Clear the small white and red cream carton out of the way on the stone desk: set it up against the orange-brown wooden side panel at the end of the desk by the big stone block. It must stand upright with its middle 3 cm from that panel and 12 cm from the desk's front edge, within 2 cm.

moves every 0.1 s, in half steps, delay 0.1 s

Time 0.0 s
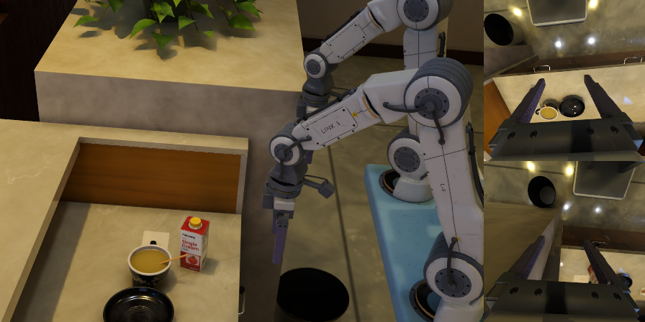C534 R561728596500600500498500400080e603613564 L537726502500600500498500400080e588617476

hold
R486500489500506500500
R467504474500516500500
R440508453500534500500
R417512433500552500500
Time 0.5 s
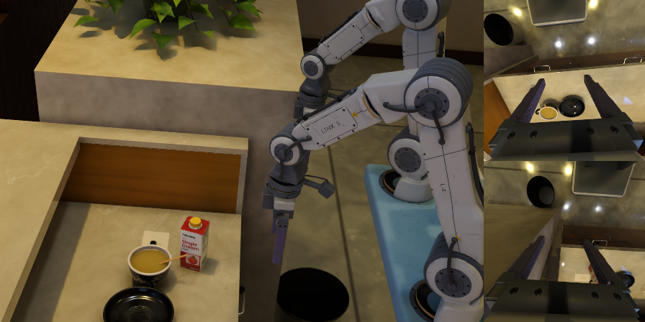C534 R558729594500600500493500400080e602613564 L537726502500600500498500400080e588617476

R400514417500568500500
R392516409500580500500
R389520408501588504500
R389522408502594506500
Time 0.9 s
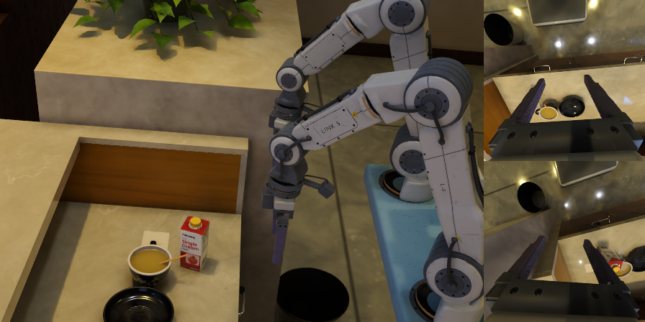C534 R542731581501600501456501410080e593615563 L537726502500600500498500400080e588617476

R388524410507596510500
R389524414512598513500
R392524417519596515500
R398526422525592513500
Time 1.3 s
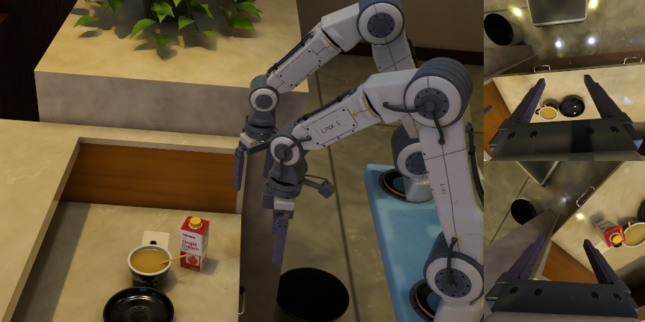C534 R524735566498600507416502446080e580620559 L537726502500600500498500400080e588617476

R398528424529590512500
R398530424530588510500
R401532425531584505500
R406536430528572502500
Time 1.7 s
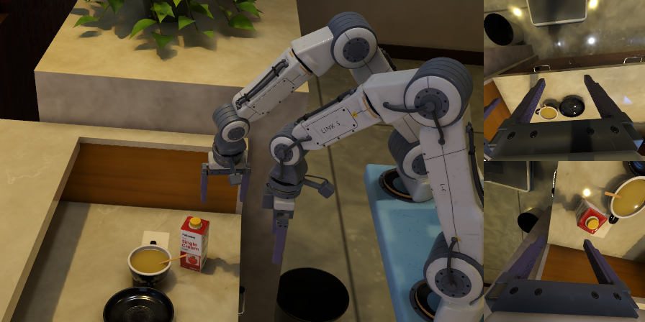C534 R507739554500597524400502494080e565629548 L537726502500600500498500400080e588617476

R420536440523558500500
R438536454516542499500
R457528469511530501500
R476518482
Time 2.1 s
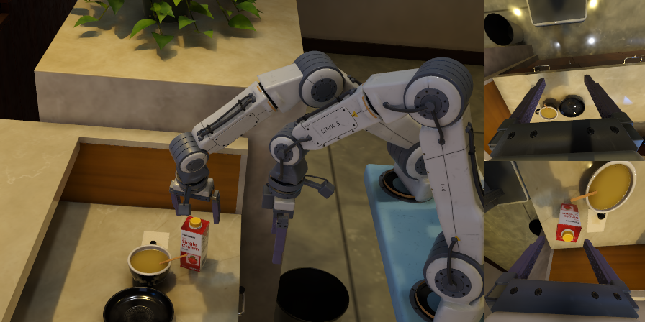C534 R495745544510593535404501526080e550647538 L537726502500600500498500400080e588617476

hold
hold
R498502501500500500500
hold
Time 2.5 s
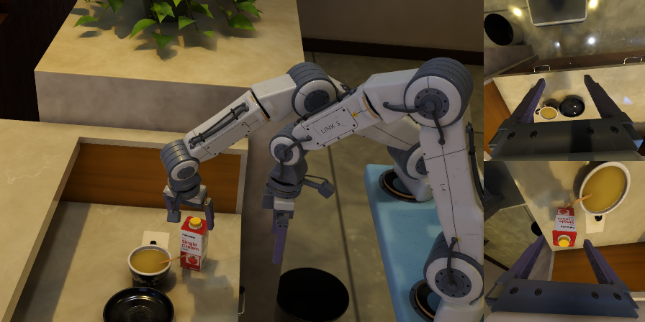C534 R492747543512593535405500531080e547652536 L537726502500600500498500400080e588617476

R500500500
R500500500
R502518506
R504544513500498500500
R509572522500496500500
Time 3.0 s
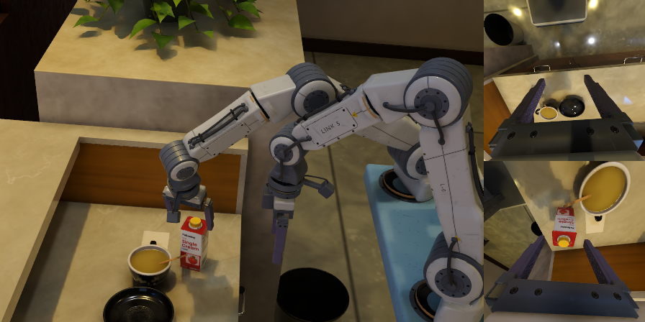C534 R492747543512593536405500531080e547652536 L537726502500600500498500400080e588617476

R511588530
R511586530500496500500
R508574527
R506554521
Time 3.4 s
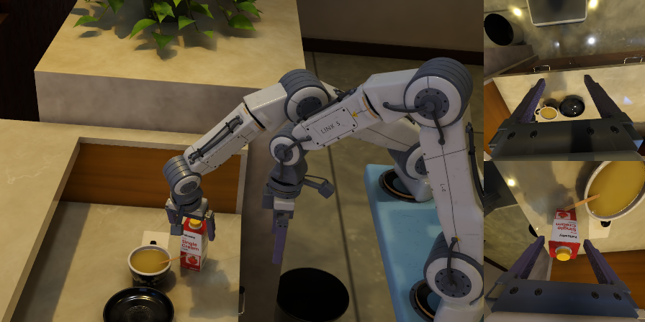C534 R494760547511593536404500530080e544657538 L537726502500600500498500400080e588617476

R505538515
R503524510
hold
R501504502
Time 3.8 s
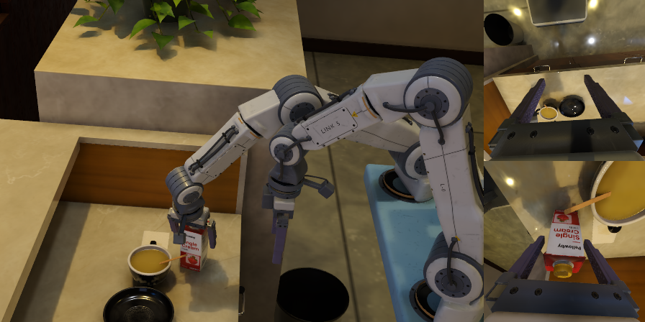C534 R495768550511593536404500529080e542661539 L537726502500600500498500400080e588617476

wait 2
R500500500500500500460
R500500500500500500460
R500500500500500500460
hold
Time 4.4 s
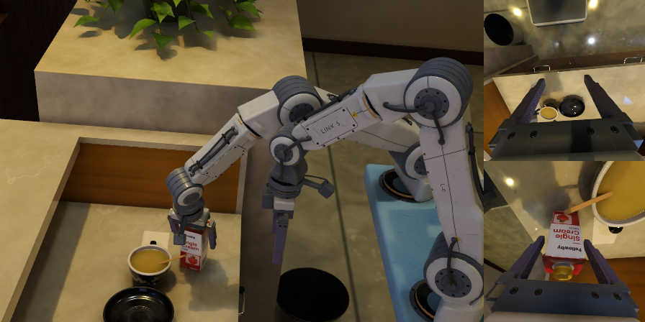C534 R495769550511593536404500529080e542661539 L537726502500600500498500400080e588617476

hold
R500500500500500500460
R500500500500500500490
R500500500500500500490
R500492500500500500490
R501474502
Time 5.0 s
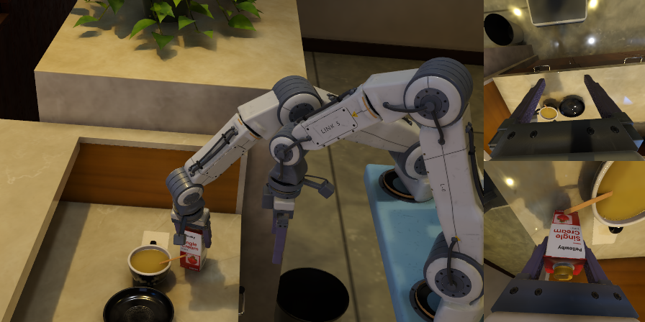C534 R495769550511593536404500529055e542661539 L537726502500600500498500400080e588617476

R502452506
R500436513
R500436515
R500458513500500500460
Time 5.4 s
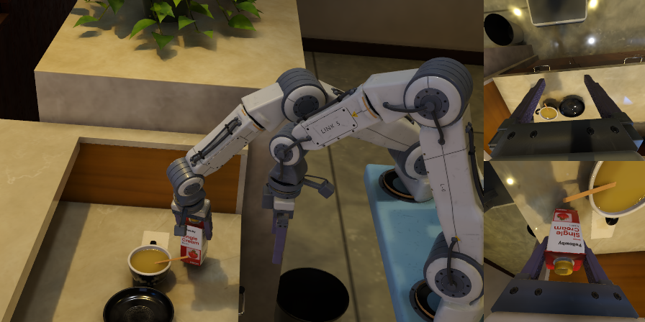C534 R495761551511593536404500529057e543657540 L537726502500600500498500400080e588617476

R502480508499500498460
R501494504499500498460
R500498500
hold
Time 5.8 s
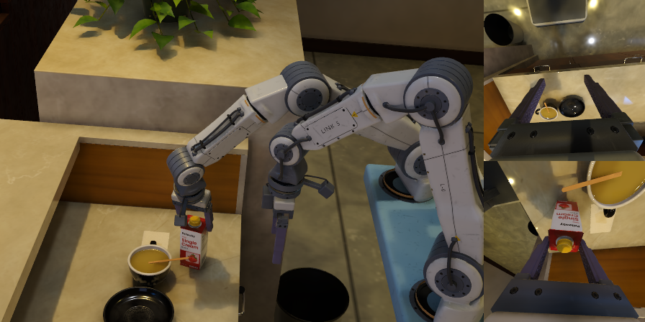C534 R495758553511593536404500529057e545654541 L537726502500600500498500400080e588617476

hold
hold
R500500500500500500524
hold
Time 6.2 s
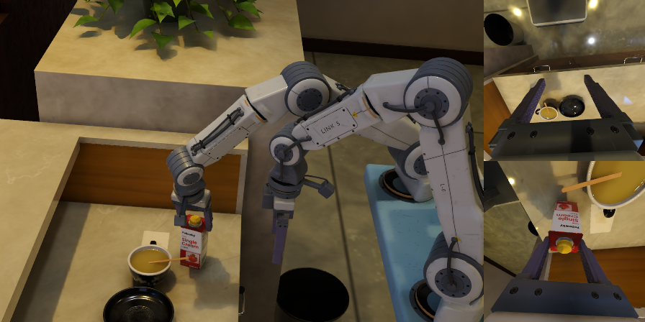C534 R495757553511593535404501529054e545654541 L537726502500600500498500400080e588617476

hold
hold
R500504500
R499524498501500502500
R499550496
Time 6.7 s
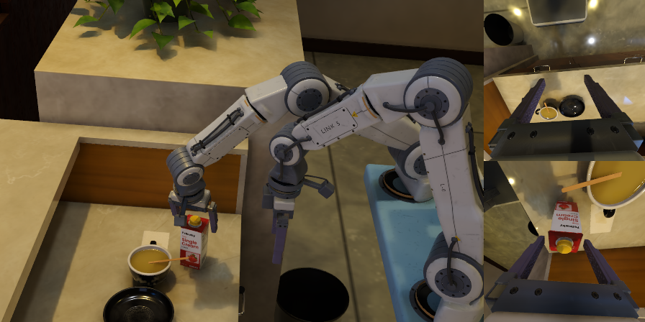C534 R495758553511593535404501529080e545654541 L537726502500600500498500400080e588617476

R500562494
R500560494
R501540496
R499522498502498499500
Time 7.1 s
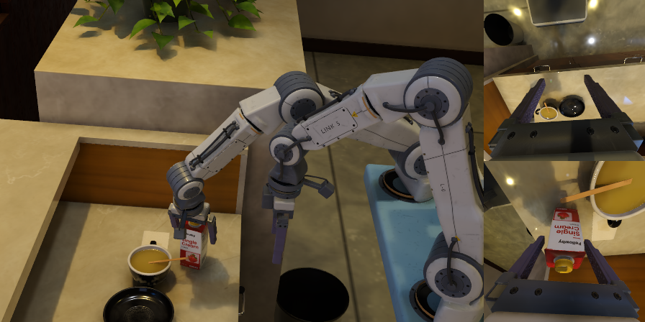C534 R495767552511593536404500529080e542659540 L537726502500600500498500400080e588617476

hold
hold
hold
R500498500500500500460
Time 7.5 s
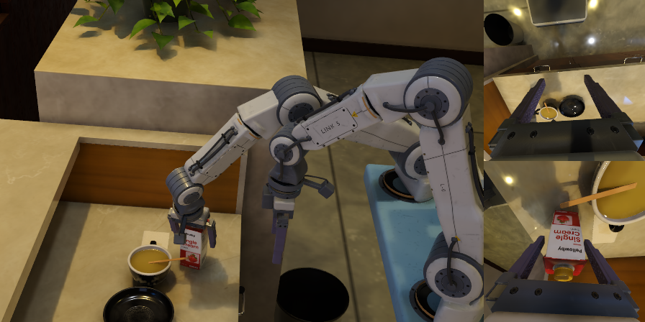C534 R495769552511592537404500528080e542661539 L537726502500600500498500400080e588617476

R500498500500500500460
R500498500500500500460
R500500500500500500490
R501496502500500500490
R501482502500500500490
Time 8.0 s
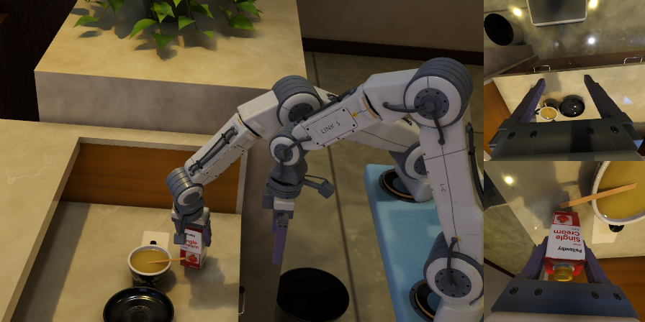C534 R495769552511592537404500528055e542661539 L537726502500600500498500400080e588617476

R501460504
R500442508
R500432515
R500448515
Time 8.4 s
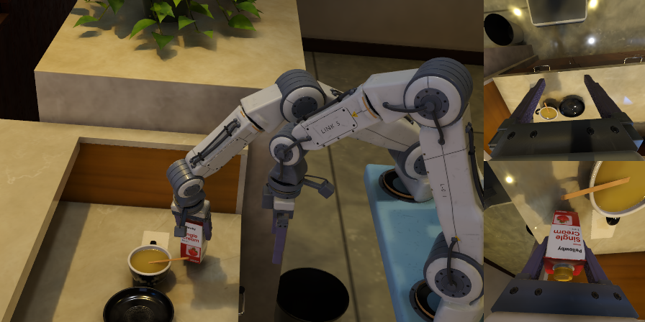C534 R495763552511592537404500528055e543658540 L537726502500600500498500400080e588617476

R501468510
hold
hold
hold
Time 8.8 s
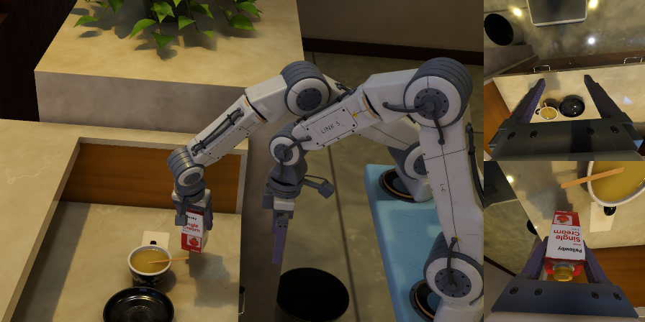C534 R495758554511592537404500528055e545654541 L537726502500600500498500400080e588617476

R499496523501496502500
R498496551499492502500
R498494584498484501500
R500494604498480501500
R499496615500476500500
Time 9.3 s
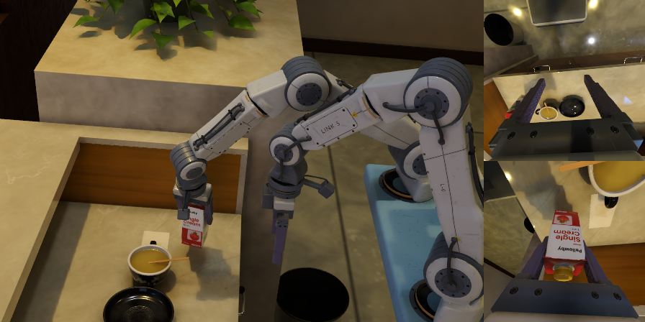C534 R494757561508593536403499524055e545652545 L537726502500600500498500400080e588617476

R498500620500474500500
R497508618500474500500
R500522613500476500500
R500534590500482500500
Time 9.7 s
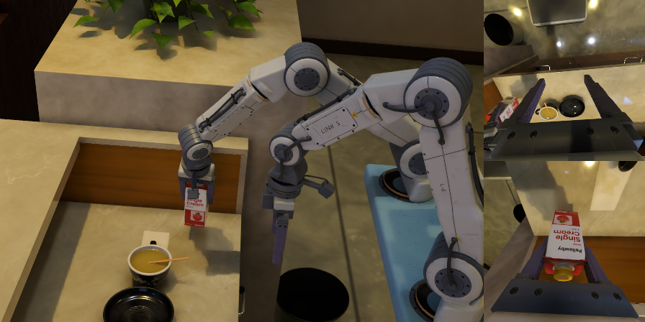C534 R494758578504593537401499512055e546649556 L537726502500600500498500400080e588617476

R502546564
R501546537
R500540521
R500528508
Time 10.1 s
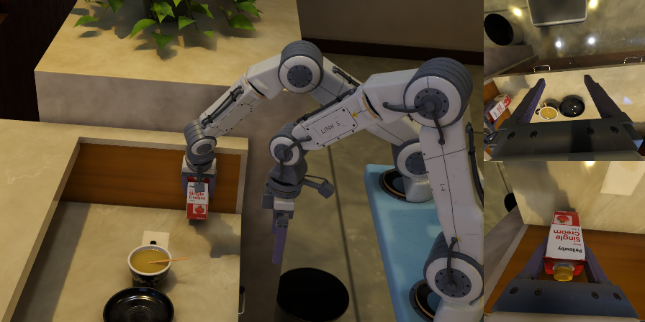C534 R494765593501593537400500503055e545653563 L537726502500600500498500400080e588617476

R501518502
R501508502
hold
hold
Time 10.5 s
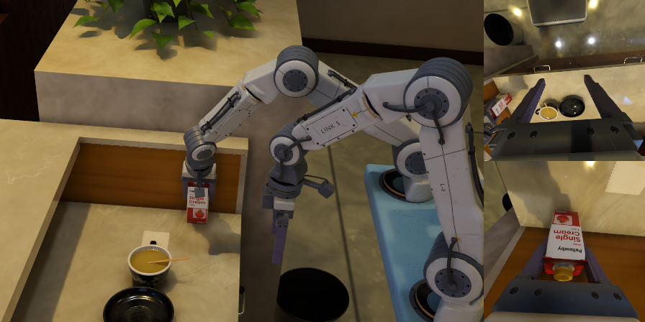C534 R494769594501593537400500502055e543656564 L537726502500600500498500400080e588617476

R500500500500500500525
hold
hold
hold
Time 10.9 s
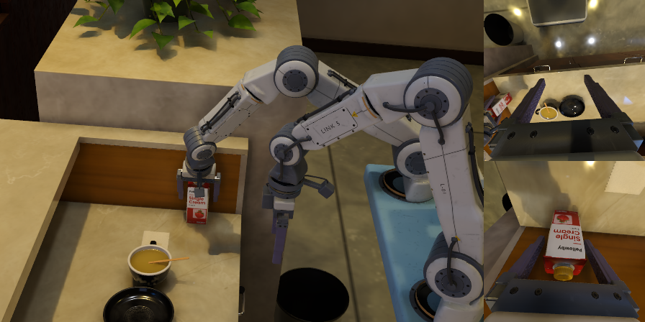C534 R494769594501593537400500502080e543656564 L537726502500600500498500400080e588617476

R501498498
R500478487
R500450473
R499418454
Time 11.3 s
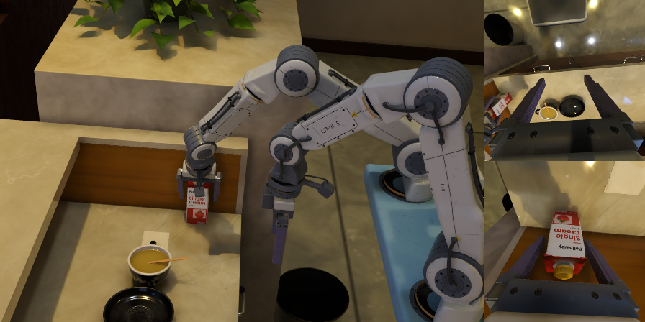C534 R494767593501593537400500503080e543655564 L537726502500600500498500400080e588617476

R499398440
R498386430
R499386425
R501402433
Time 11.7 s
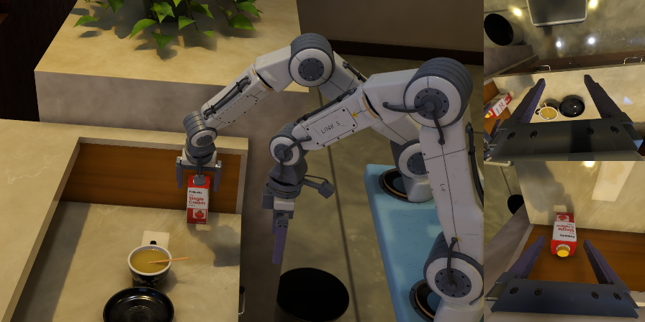C534 R494751583500593537400499502080e549646558 L537726502500600500498500400080e588617476

R501424446
R500454466
hold
hold
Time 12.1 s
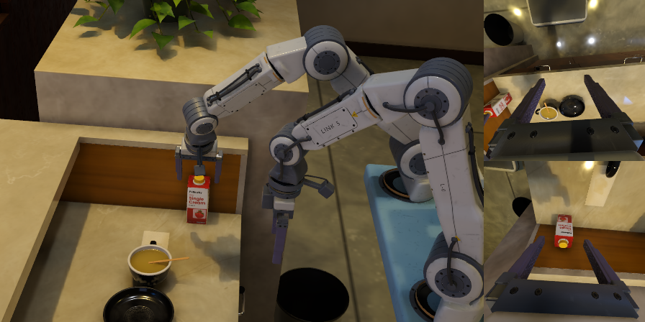C534 R494739575500593537400499502080e554639553 L537726502500600500498500400080e588617476

hold
hold
hold
hold
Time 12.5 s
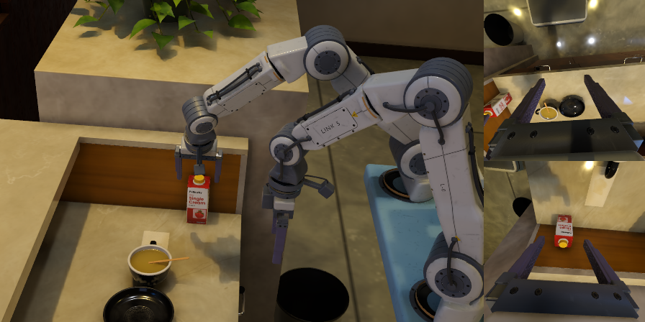C534 R494738575501593537400500502080e555639553 L537726502500600500498500400080e588617476

hold
hold
hold
hold
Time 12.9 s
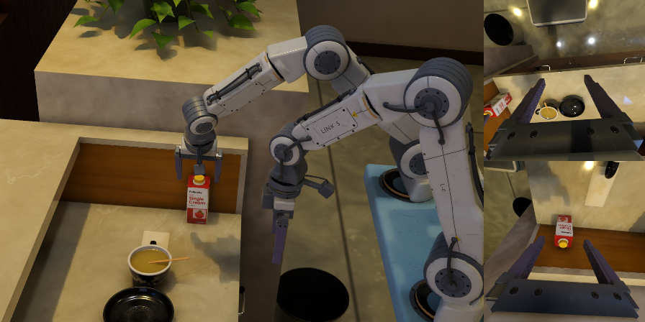C534 R494738575501593537400500502080e555639553 L537726502500600500498500400080e588617476

done
